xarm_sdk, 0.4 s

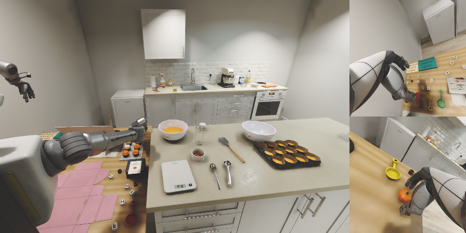R 724 -711 27, 12 1 -99, 87 -48 10, 61, tips 12 12 134, 26 89 136, 7 90 136, -11 43 70. L 803 24 493, 0 0 -100, -100 0 0, 79, tips 11 -3 133, 26 -99 135, 7 -99 135, -11 -43 72. Base. Camera -533 -347 779, 79 -46 -41, -51 -86 -1
right.set_servo_cartesian([724.1, -710.6, 26.8, 174.0, -4.0, 61.8])
right.set_gripper_position(502)
right.move_thumb(12.3, 12.2, 134.0)
right.move_index(25.9, 89.2, 135.7)
right.move_middle(7.0, 89.9, 135.5)
right.move_ring(-10.9, 43.2, 70.2)
left.set_servo_cartesian([803.3, 23.9, 493.2, 179.9, 0.1, -90.0])
left.set_gripper_position(649)
left.move_thumb(10.9, -3.4, 133.5)
left.move_index(25.8, -98.7, 135.5)
left.move_middle(6.9, -98.8, 135.4)
left.move_ring(-11.0, -43.4, 71.7)
base.move(0.0, 0.0, 0.0)

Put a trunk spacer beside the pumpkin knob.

right.set_servo_cartesian([726.1, -702.6, 73.9, 174.7, -3.5, 61.5])
right.set_gripper_position(504)
right.move_thumb(12.6, 12.0, 134.0)
right.move_index(25.8, 89.5, 135.7)
right.move_middle(7.0, 90.1, 135.6)
right.move_ring(-10.9, 43.2, 70.8)
left.set_servo_cartesian([803.2, 23.9, 493.2, 179.9, 0.0, -90.0])
left.set_gripper_position(650)
left.move_thumb(10.4, -3.2, 133.4)
left.move_index(25.4, -98.2, 135.0)
left.move_middle(6.4, -99.1, 135.4)
left.move_ring(-11.0, -44.1, 71.2)
base.move(-0.1, 0.2, 0.0)
